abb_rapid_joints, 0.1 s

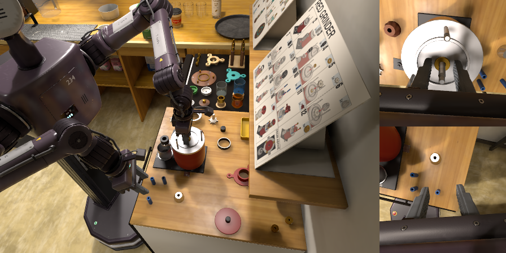R joints 120 48 -108 124 -68 5 -46, 464 -122 199, 30 19 -93, 54 -84 0, 43. L joints 122 25 -125 100 -66 25 -4, 495 126 147, 0 0 -100, 25 -97 0, 35. Torso joints 775. Base. Camera 777 -353 856, -32 57 -76, 91 41 -7
T_ROB_R: MoveAbsJ [120.1,48.4,-107.6,123.5,-67.8,5.0,-45.9], vmax, fine, tool0;
T_ROB_R: g_MoveTo 43.1;
T_ROB_L: MoveAbsJ [122.3,25.4,-124.8,99.8,-65.8,25.1,-4.4], vmax, fine, tool0;
T_ROB_L: g_MoveTo 34.6;
Set_torso [774.5];
Set_base [0.0,0.0,0.0];

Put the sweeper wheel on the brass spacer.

T_ROB_L: MoveAbsJ [122.8,25.5,-124.6,100.0,-66.2,25.5,-4.5], vmax, fine, tool0;
Set_base [-0.1,-0.2,0.0];
